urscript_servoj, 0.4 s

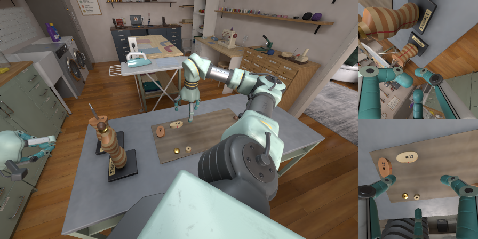R joints 116 99 -108 110 -131 118 -38, 308 -555 164, 5 1 -100, -98 -18 -6, 104, tips 0 -60 147, 52 30 147, -52 30 147. L joints 71 13 -51 94 -141 101 149, 561 -74 243, 24 -59 -77, -29 71 -64, 9, tips 0 0 147, 17 -9 108, -16 -10 108. Torso joints 416. Base. Head -59 42. Camera 68 -75 598, 38 -63 -67, -85 -52 0
servoj([2.0266, 1.7333, -1.8780, 1.9276, -2.2817, 2.0572, -0.6690]) # right
rq_move(68) # right
set_thumb([0.000, -0.060, 0.147]) # right
set_index([0.052, 0.030, 0.147]) # right
set_middle([-0.052, 0.030, 0.147]) # right
servoj([1.2333, 0.2314, -0.8870, 1.6460, -2.4672, 1.7660, 2.5974]) # left
rq_move(238) # left
set_thumb([0.000, 0.000, 0.147]) # left
set_index([0.017, -0.009, 0.108]) # left
set_middle([-0.016, -0.010, 0.108]) # left
set_torso([0.416])
set_base([0.000, 0.000, 0.0000])
set_head([-1.0255, 0.7352])

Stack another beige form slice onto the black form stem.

servoj([1.9404, 1.9647, -1.8104, 1.8485, -2.3337, 2.0425, -1.1878]) # right
rq_move(67) # right
servoj([1.2322, 0.2315, -0.8874, 1.6446, -2.4675, 1.7648, 2.5964]) # left
set_index([0.017, -0.010, 0.108]) # left
set_middle([-0.016, -0.009, 0.108]) # left
set_base([0.000, 0.000, -0.0004])
